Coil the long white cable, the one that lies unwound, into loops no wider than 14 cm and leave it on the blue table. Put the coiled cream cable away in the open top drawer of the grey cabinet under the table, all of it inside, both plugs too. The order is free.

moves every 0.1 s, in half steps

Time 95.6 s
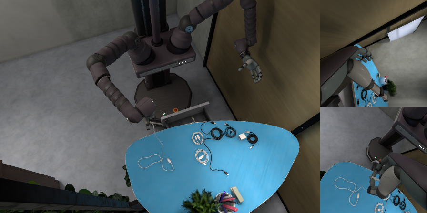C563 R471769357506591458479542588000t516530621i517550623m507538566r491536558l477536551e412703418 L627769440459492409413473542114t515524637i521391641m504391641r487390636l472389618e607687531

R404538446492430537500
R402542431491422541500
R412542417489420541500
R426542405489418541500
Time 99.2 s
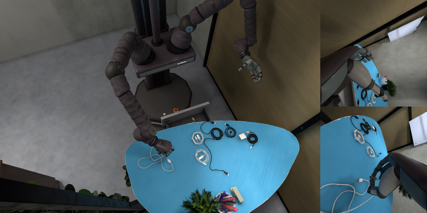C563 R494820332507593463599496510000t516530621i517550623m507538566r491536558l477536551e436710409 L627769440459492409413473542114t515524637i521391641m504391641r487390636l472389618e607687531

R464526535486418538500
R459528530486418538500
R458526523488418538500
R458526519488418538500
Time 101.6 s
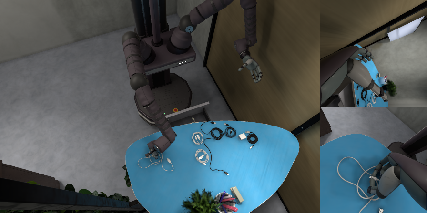C563 R475841333502592461448534579000t516530621i517550623m507538566r491536558l477536551e463730406 L627769440459492409413473542114t515524637i521391641m504391641r487390636l472389618e607687531

hold
R499492504499512492500
R501484506497526483500
R505472509495548471500
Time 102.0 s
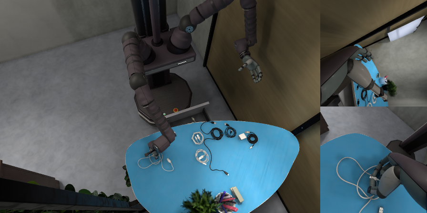C563 R475840333503592461454536581000t516530621i517550623m507538566r491536558l477536551e462728406 L627769440459492409413473542114t515524637i521391641m504391641r487390636l472389618e607687531

R508466513494568461500
R516458513494584450500
R522456512497596447500
R527456508501602445500
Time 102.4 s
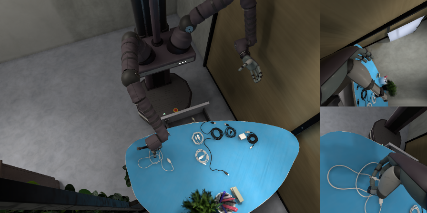C563 R478834335507589455500545589000t516530621i517550623m507538566r491536558l477536551e452720406 L627769440459492409413473542114t515524637i521391641m504391641r487390636l472389618e607687531

R528456505505604444500e432460507
R528458501507606444500
R529458497509606445500
R528458490511606445500
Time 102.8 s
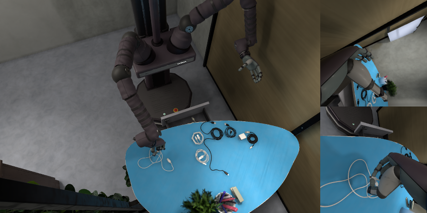C563 R482828335506588453561534571000t516530621i517550623m507538566r491536558l477536551e441713408 L627769440459492409413473542114t515524637i521391641m504391641r487390636l472389618e607687531

R527458486513606445500
R526458480515608446500
R524460478517608446500
R521458471519606448500
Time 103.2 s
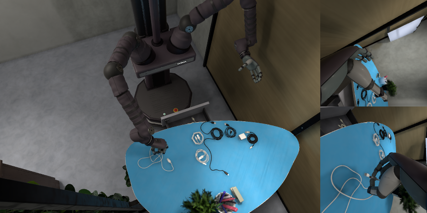C563 R487821332505590456597506524000t516530621i517550623m507538566r491536558l477536551e432709410 L627769440459492409413473542114t515524637i521391641m504391641r487390636l472389618e607687531

R517458468519606448500
R512458463518606450500
R508460463518608452500
R499458457518608454500
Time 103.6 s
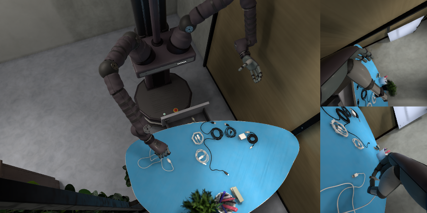C563 R490815326506593463591480464000t516530621i517550623m507538566r491536558l477536551e427707412 L627769440459492409413473542114t515524637i521391641m504391641r487390636l472389618e607687531

R491458458517610456500e475506504
R481456456515610456500e471514501
R474456459515610458500e476518498
R466458462513610458500
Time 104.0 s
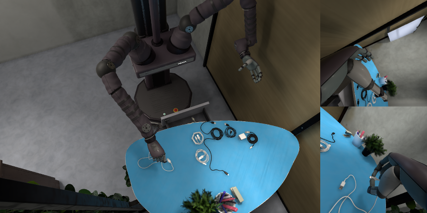C563 R488808320508594467547468418000t516530621i517550623m507538566r491536558l477536551e423708412 L627769440459492409413473542114t515524637i521391641m504391641r487390636l472389618e607687531

R461456467513610458500
R454456474511610459500
R446456483509610459500
R442456495507610459500
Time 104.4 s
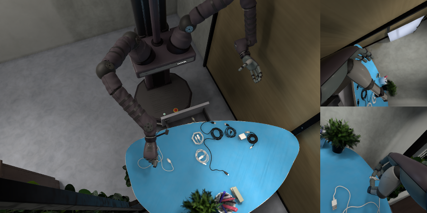C563 R481802315510594468483470406000t516530621i517550623m507538566r491536558l477536551e423709412 L627769440459492409413473542114t515524637i521391641m504391641r487390636l472389618e607687531

R443454503505612458500e517502497
R441454513505612458500
R444454521505612458500
R446454534503610458500
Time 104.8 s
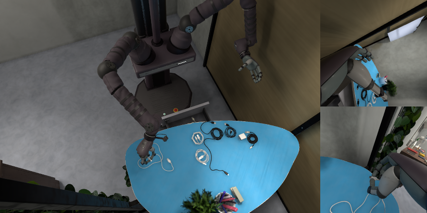C563 R472795316512592464426484435000t516530621i517550623m507538566r491536558l477536551e425709411 L627769440459492409413473542114t515524637i521391641m504391641r487390636l472389618e607687531

R455456541503604460500
R468466533503576470500
R483480519
R493490507501518494500
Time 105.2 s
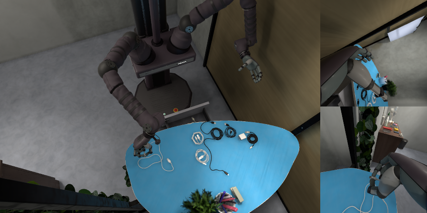C563 R467789321511591459403501476000t516530621i517550623m507538566r491536558l477536551e426708412 L627769440459492409413473542114t515524637i521391641m504391641r487390636l472389618e607687531

hold
R500498502
hold
hold
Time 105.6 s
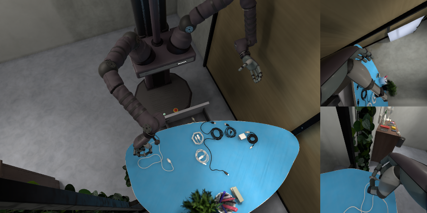C563 R467789321511591459402502478000t516530621i517550623m507538566r491536558l477536551e427708411 L627769440459492409413473542114t515524637i521391641m504391641r487390636l472389618e607687531

hold
R491484521501534484500
R485470540503568470500
R484456558503594458500e490502500
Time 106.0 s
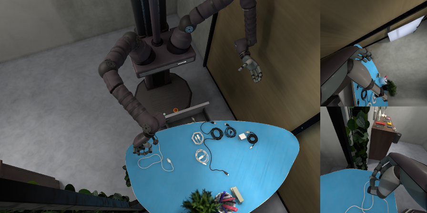C563 R466787323511590458401508493000t516530621i517550623m507538566r491536558l477536551e426708412 L627769439459492409413473542114t515524637i521391641m504391641r487390636l472389618e607687531

R491452565506604452500
R505450570506606450500
R515448569508608449500
R529446568509606447500
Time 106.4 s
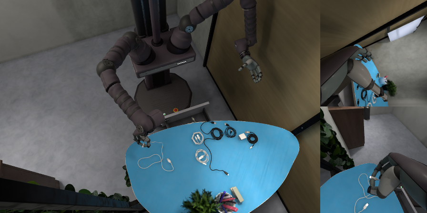C563 R466779333509588454418533547000t516530621i517550623m507538566r491536558l477536551e424708412 L627769440459492409413473542114t515524637i521391641m504391641r487390636l472389618e607687531

R541444561509606445500
R552444551511606443500
R563442539511606443500
R569442524512606441500
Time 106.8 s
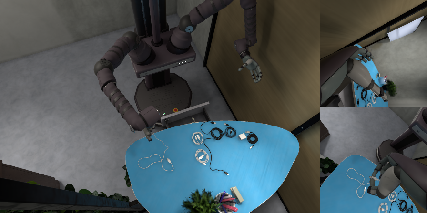C563 R474771342508588453470548583000t516530621i517550623m507538566r491536558l477536551e421708413 L627769440459492409413473542114t515524637i521391641m504391641r487390636l472389618e607687531

R571442510512606441500
R570442495514606441500
R568444481513606443500e482524499
R562444468513606443500e482524497
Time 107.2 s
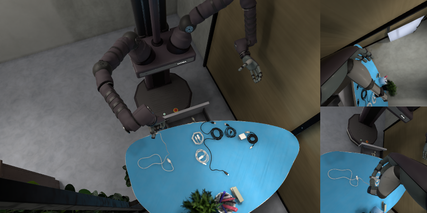C563 R485762342508588453535542584000t516530621i517550623m507538566r491536558l477536551e418711413 L627769440459492409413473542114t515524637i521391641m504391641r487390636l472389618e607687531

R556444456513606443500
R546442445515606444500
R537440437515606444500
R522440429515608444500
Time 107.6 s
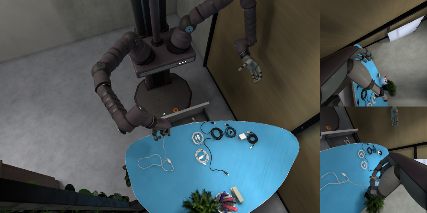C563 R494753334507589456585518549000t516530621i517550623m507538566r491536558l477536551e415713413 L627769440459492409413473542114t515524637i521391641m504391641r487390636l472389618e607687531

R509440422515608444500
R487436417513608445500
R465430415511608445500
R437418427509608447500
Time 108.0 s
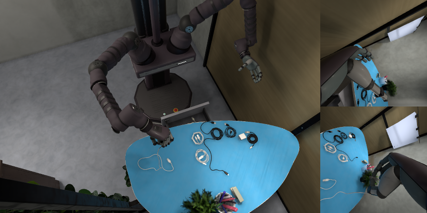C563 R493744321507591459599488492000t516530621i517550623m507538566r491536558l477536551e411711415 L627769439459492409413473542114t515524637i521391641m504391641r487390636l472389618e607687531

R416404444506604450500
R415382472499590457500
R434360497491572466500
R474346512484552471500
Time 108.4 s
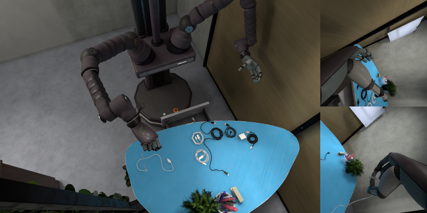C563 R481727315508590457576467445000t516530621i517550623m507538566r491536558l477536551e405696426 L627769440459492409413473542114t515524637i521391641m504391641r487390636l472389618e607687531

R508340513478536474500
R529340509476522476500
R537338508473516477500
R537338506473510479500
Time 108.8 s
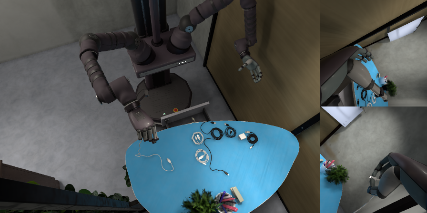C563 R484701315511582445561450438000t516530621i517550623m507538566r491536558l477536551e409683434 L627769440459492409413473542114t515524637i521391641m504391641r487390636l472389618e607687531

R541336509473508479500
R543338511473504481500
R547338512474502484500
R548340514474498484500
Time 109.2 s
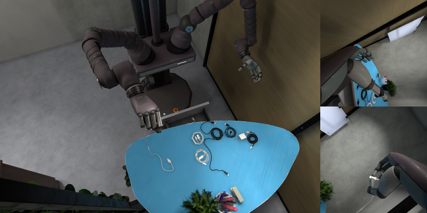C563 R491675316518572433553435445000t516530621i517550623m507538566r491536558l477536551e416677437 L627769439459492409413473542114t515524637i521391641m504391641r487390636l472389618e607687531

R550342514474498484500
R550344516473496481500
R550348516473496481500
R541362519475496482500
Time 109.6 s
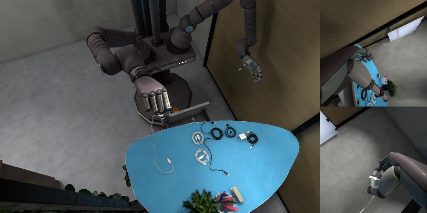C563 R500649317525560424547424456000t516530621i517550623m507538566r491536558l477536551e424675435 L627769440459492409413473541114t515524637i521391641m504391641r487390636l472389618e607687531

R533376520478498484500
R523390520480498485500
R519402519480498485500
R515410519480498485500
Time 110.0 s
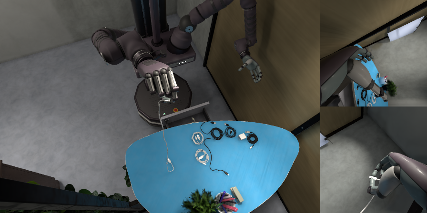C563 R506630319531548418541416465000t516530621i517550623m507538566r491536558l477536551e431675433 L627769440459492409413473541114t515524637i521391641m504391641r487390636l472389618e607687531

R514414516480500485500
R510414512481502483500
R507420505481502483500
R504432501483502483500
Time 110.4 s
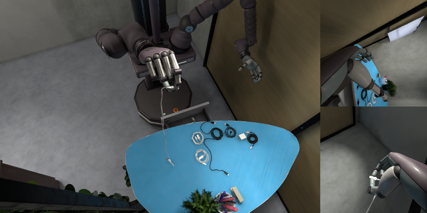C563 R509616321534537414533409475000t516530621i517550623m507538566r491536558l477536551e438675432 L627769440459492409413473541114t515524637i521391641m504391641r487390636l472389618e607687531

R500444500484502485500
R498464500489502490500
hold
hold
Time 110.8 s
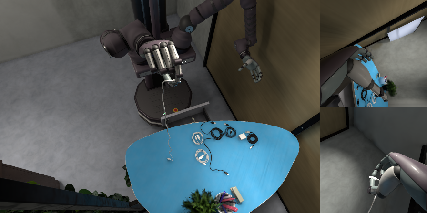C563 R509608320535529411527406481000t516530621i517550623m507538566r491536558l477536551e443677430 L627769440459492409413473542114t515524637i521391641m504391641r487390636l472389618e607687531

hold
hold
hold
hold
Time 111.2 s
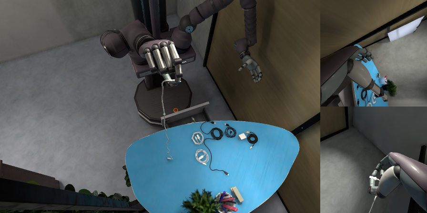C563 R509608320535528411527406481000t516530621i517550623m507538566r491536558l477536551e443677430 L627769440459492409413473542114t515524637i521391641m504391641r487390636l472389618e607687531

hold
hold
hold
hold
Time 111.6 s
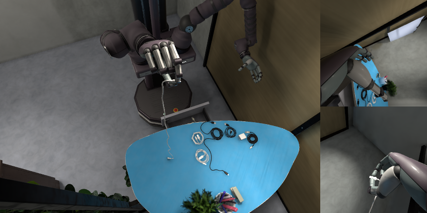C563 R509608320535528411527406481000t516530621i517550623m507538566r491536558l477536551e443677430 L627769440459492409413473542114t515524637i521391641m504391641r487390636l472389618e607687531

hold
hold
hold
hold
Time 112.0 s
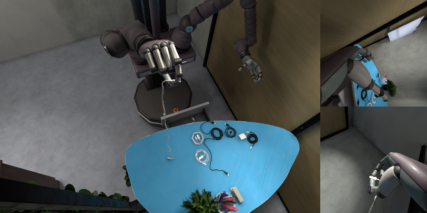C563 R509608320535528411527406481000t516530621i517550623m507538566r491536558l477536551e443677430 L627769440459492409413473542114t515524637i521391641m504391641r487390636l472389618e607687531

hold
hold
hold
R513490496487498490500
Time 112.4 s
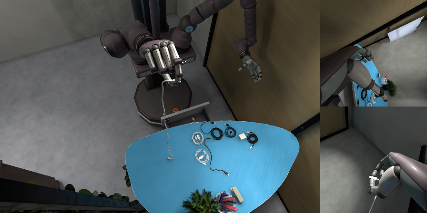C563 R509608320535528411527406481000t516530621i517550623m507538566r491536558l477536551e443677430 L627769440459492409413473542114t515524637i521391641m504391641r487390636l472389618e607687531

R530484491475498482500
R538486488469496477500
R538488492471498477500
R525494496479498482500t502511496i502489494
